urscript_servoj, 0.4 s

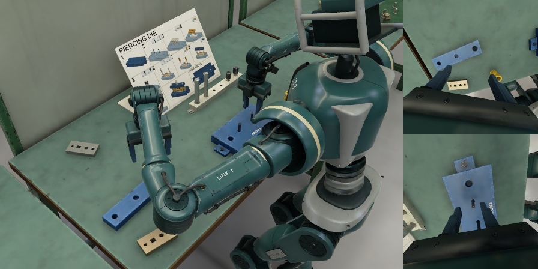R joints 72 37 -80 124 -103 97 -4, 343 -104 908, 0 0 -100, -100 2 0, 44. L joints 81 82 -68 119 -85 98 5, 372 363 1016, 7 -4 -100, -53 -85 0, 86. Torso joints 385. Base. Camera -256 884 1834, 47 -56 -68, -76 -65 0
servoj([1.2617, 0.6454, -1.4026, 2.1672, -1.7917, 1.6930, -0.0649]) # right
rq_move(154) # right
servoj([1.4178, 1.4260, -1.1886, 2.0710, -1.4844, 1.7045, 0.0884]) # left
rq_move(56) # left
set_torso([0.385])
set_base([0.000, 0.000, 0.0000])

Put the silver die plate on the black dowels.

servoj([1.3203, 0.7334, -1.3420, 1.9689, -1.7243, 1.6994, -0.3475]) # right
servoj([1.3237, 1.2954, -1.2155, 1.8792, -1.6908, 1.4548, 0.3126]) # left
